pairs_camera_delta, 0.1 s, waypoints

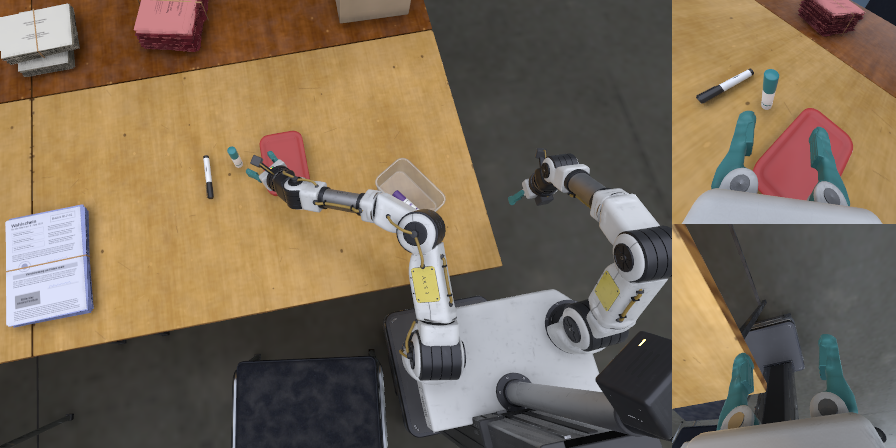R 519 -73 1242, 2 28 96, 98 -18 4, 72. L -202 -161 1244, -57 -45 69, 73 -65 18, 60. Camera 1264, -2 -28 -96

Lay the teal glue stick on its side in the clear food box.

R: position x=+0 y=+0 z=+0 | L: position x=-45 y=+2 z=+19 rotation rx=+7.4 ry=-6.5 rz=+1.6
